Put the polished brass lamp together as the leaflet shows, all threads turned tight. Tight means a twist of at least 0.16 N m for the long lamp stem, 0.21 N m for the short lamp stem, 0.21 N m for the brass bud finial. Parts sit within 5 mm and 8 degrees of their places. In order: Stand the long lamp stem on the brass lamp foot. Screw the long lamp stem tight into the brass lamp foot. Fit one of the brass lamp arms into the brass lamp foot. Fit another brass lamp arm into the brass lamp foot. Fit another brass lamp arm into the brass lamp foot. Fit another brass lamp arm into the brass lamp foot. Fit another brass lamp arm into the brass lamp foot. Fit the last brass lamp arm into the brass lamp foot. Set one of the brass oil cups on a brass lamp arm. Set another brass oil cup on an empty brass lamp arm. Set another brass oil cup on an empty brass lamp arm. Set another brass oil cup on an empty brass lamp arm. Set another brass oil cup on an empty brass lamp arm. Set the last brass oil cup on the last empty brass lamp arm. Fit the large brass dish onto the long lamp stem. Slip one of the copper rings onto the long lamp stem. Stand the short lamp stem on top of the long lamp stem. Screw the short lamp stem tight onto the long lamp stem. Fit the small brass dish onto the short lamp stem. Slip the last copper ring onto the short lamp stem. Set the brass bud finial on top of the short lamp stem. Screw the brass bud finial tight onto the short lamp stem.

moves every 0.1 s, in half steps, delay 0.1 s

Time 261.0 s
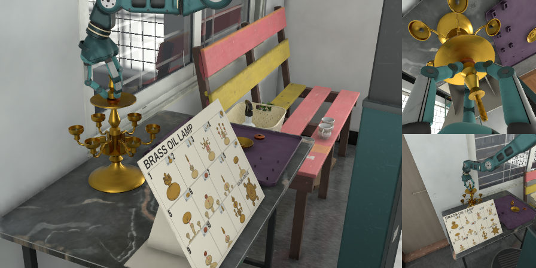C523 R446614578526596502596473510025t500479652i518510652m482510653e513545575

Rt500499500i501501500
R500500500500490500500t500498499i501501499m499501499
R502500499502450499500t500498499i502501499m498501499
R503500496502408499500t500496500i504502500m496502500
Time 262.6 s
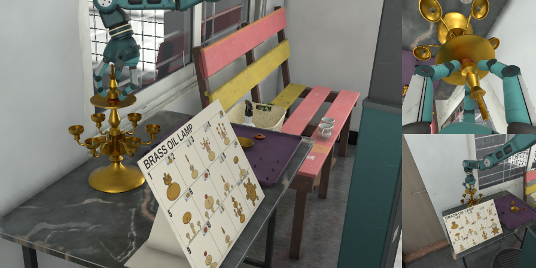C523 R447615578474596509410473533038t500473652i524514652m476514653e510541575

R499498503502380499500
R499500503500382500500
R497500504500382500500
R497500504500380500500
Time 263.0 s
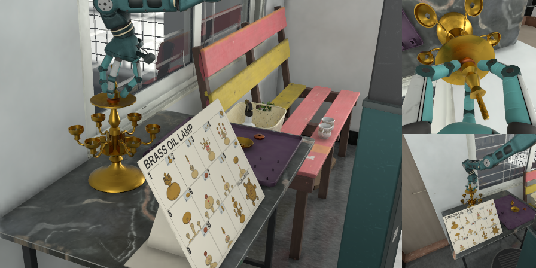C523 R447614579476596486417473451038t500473652i524514652m476514653e510541574

R496500502502380499500
R497500499503382501500
R496500497501382502500
R496502497500382500500
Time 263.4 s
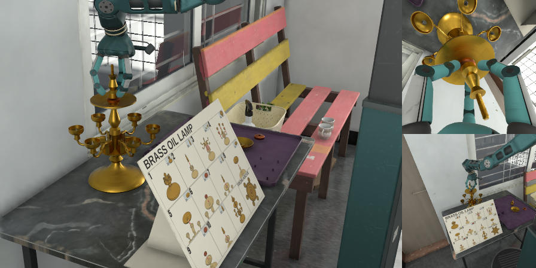C523 R446614579496596473487473405038t500473652i524514652m476514653e511542574

R496500500500380500500
R496500500500380500500
R497500499501382502500
R498500496499392503500
